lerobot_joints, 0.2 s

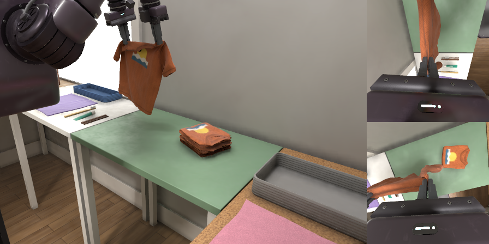R joints 140 14 -118 87 -74 34 170, 544 -65 390, 26 -1 -97, -18 -98 -4, 2. L joints 143 22 -124 93 -70 34 57, 545 118 377, 25 0 -97, -95 18 -25, 3. Torso joints 734. Base. Camera -192 -777 482, 72 58 -38, 63 -78 2
{"right_j1.pos": 140.2, "right_j2.pos": 14.2, "right_j3.pos": -118.1, "right_j4.pos": 87.1, "right_j5.pos": -74.1, "right_j6.pos": 34.4, "right_j7.pos": 169.8, "right_grip.pos": 2, "left_j1.pos": 143.0, "left_j2.pos": 21.7, "left_j3.pos": -124.1, "left_j4.pos": 93.4, "left_j5.pos": -69.8, "left_j6.pos": 33.8, "left_j7.pos": 57.1, "left_grip.pos": 3, "t1.pos": 734.1, "forward.pos": 0.0, "left.pos": 0.0, "turn_left.pos": 0.0}

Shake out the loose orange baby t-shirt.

{"right_j1.pos": 140.2, "right_j2.pos": 14.2, "right_j3.pos": -118.3, "right_j4.pos": 87.1, "right_j5.pos": -74.2, "right_j6.pos": 34.3, "right_j7.pos": 169.3, "right_grip.pos": 0, "left_j1.pos": 142.9, "left_j2.pos": 21.5, "left_j3.pos": -124.2, "left_j4.pos": 93.4, "left_j5.pos": -69.9, "left_j6.pos": 33.6, "left_j7.pos": 57.1, "left_grip.pos": 1, "t1.pos": 734.1, "forward.pos": 0.0, "left.pos": -0.1, "turn_left.pos": 0.0}
